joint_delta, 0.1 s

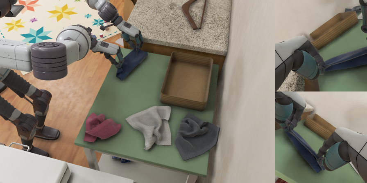R joints 128 11 -117 118 -146 85 -60, 644 149 74, 27 1 -96, 96 4 27, 0, tips 20 56 150, 30 70 155, 6 63 152. L joints 87 74 -74 122 30 -47 62, 708 313 64, 26 -4 -96, -96 13 -27, 0, tips 21 -53 151, 29 -70 154, 5 -65 153. Torso joints 402. Camera 1004 -855 1079, -16 63 -76, 97 23 -1

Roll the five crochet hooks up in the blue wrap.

R492493494501492509508500t504519492i499480491m500497498 L510503479500488508513500t504479491i500518493m501505497 T499
